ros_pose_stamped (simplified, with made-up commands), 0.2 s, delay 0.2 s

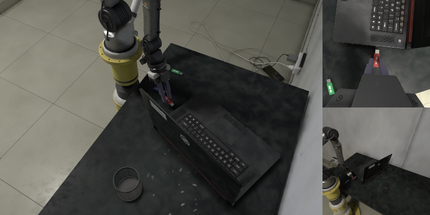R 231 -47 45, 32 -12 -94, -36 -93 0, 17. Camera 532 -625 886, -29 51 -81, 88 48 -1
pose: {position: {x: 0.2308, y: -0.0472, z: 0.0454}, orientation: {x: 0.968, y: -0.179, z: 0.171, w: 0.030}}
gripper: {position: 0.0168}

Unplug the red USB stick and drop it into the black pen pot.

pose: {position: {x: 0.2113, y: -0.0767, z: 0.1026}, orientation: {x: 0.966, y: -0.210, z: 0.146, w: 0.024}}
gripper: {position: 0.0000}
